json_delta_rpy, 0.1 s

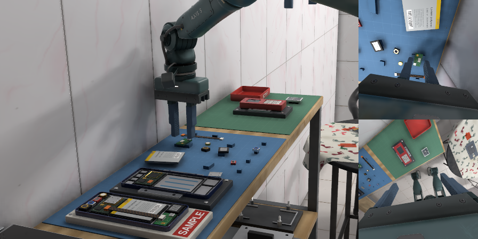R 415 30 282, 0 0 -100, 0 -100 0, 110. L 479 422 33, 0 1 -100, 98 19 0, 29. Camera -260 1240 382, 65 -71 -28, -75 -66 -4

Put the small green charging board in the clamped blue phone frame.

{"left": {"position": {"x": -0.7, "y": -0.7, "z": -2.0}, "rotation": {"roll": 0.0, "pitch": 0.0, "yaw": -0.5}}}
